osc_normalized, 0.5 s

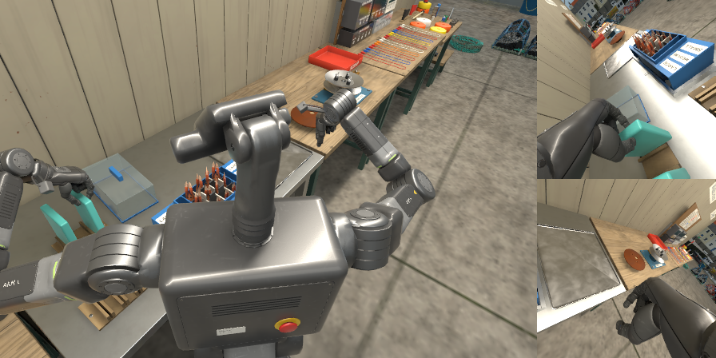R 524 -296 1121, 0 0 -100, 98 -18 0, 14, tips 15 27 124, 15 67 125, 6 44 74, -10 40 66, -21 39 59. L 392 454 1026, 0 1 -100, -71 70 1, 5, tips 16 -33 124, 17 -64 125, 6 -43 70, -10 -40 62, -21 -40 56. Base. Camera -325 55 1753, 72 -16 -68, -15 -99 7

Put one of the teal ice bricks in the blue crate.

[-0.001, 0.000, 0.000, 0.000, 0.000, 0.000, 0.71, 0.000, 0.000, 0.000, 0.000, 0.000, 0.000, 0.000, 0.000, 0.000, 0.000, 0.000, 0.000, 0.000, 0.000, 0.000, -0.006, -0.007, 0.705, 0.119, -0.120, 0.002, 1.00, 0.000, 0.000, 0.000, 0.006, 0.003, -0.001, 0.001, -0.001, -0.026, 0.001, -0.002, -0.020, -0.001, -0.006, -0.023, 0.000, 0.000, 0.000]
